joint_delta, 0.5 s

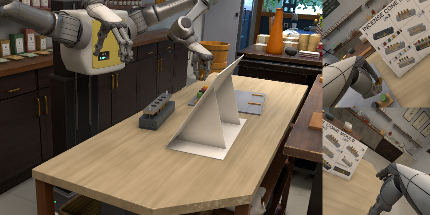R joints 92 103 -74 98 -81 67 -162, 561 -451 1144, 0 0 -100, 100 0 0, 104, tips 9 -10 133, 25 112 135, 6 113 135, -11 113 131. L joints 110 61 -110 141 55 -73 120, 545 127 979, 0 1 -100, -99 -15 0, 4, tips 16 -37 134, 17 -66 135, 7 -48 68, -11 -47 60. Torso joints 649. Base. Camera 1300 -1254 1337, -54 78 -31, 81 58 4

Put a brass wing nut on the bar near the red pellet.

R500500500501500500501500t500500500i500500500m500500500r500500500 L543294572509588420671496t501490497i501510497m500500500r500500500 B500500500
